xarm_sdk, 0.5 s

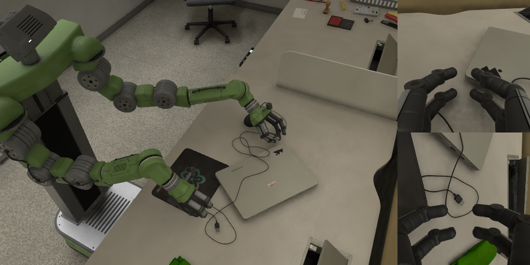R 723 -64 75, 67 6 -74, 74 -12 66, 32, tips 18 -28 131, 18 19 131, -18 20 131, -18 -20 131. L 821 398 42, 82 -19 -54, -22 -98 1, 20, tips 18 18 146, 18 -18 147, -18 -18 147, -18 18 147. Camera 1016 -528 1075, -36 57 -74, 87 48 -5
right.set_servo_cartesian([722.7, -64.3, 74.8, 138.4, -7.0, 87.2])
right.set_gripper_position(213)
right.move_thumb(18.4, -28.2, 131.0)
right.move_index(18.4, 19.4, 130.6)
right.move_middle(-18.4, 20.2, 131.0)
right.move_ring(-18.4, -19.5, 130.9)
left.set_servo_cartesian([821.2, 397.8, 41.7, 179.3, -57.6, -11.9])
left.set_gripper_position(136)
left.move_thumb(18.4, 18.1, 146.4)
left.move_index(18.4, -18.0, 146.8)
left.move_middle(-18.4, -18.0, 146.8)
left.move_ring(-18.4, 17.8, 146.7)

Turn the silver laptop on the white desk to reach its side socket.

right.set_servo_cartesian([720.9, -53.1, 73.6, 138.9, 9.8, 103.2])
right.set_gripper_position(122)
right.move_thumb(18.4, -17.2, 131.0)
right.move_index(18.4, 16.9, 130.5)
right.move_middle(-18.4, 16.2, 131.0)
right.move_ring(-18.4, -15.5, 130.9)
left.set_servo_cartesian([845.1, 380.0, 26.6, 179.6, -57.7, -11.9])
left.set_gripper_position(139)
left.move_index(18.4, -18.5, 146.1)
left.move_middle(-18.4, -18.5, 146.1)
left.move_ring(-18.4, 18.1, 146.0)
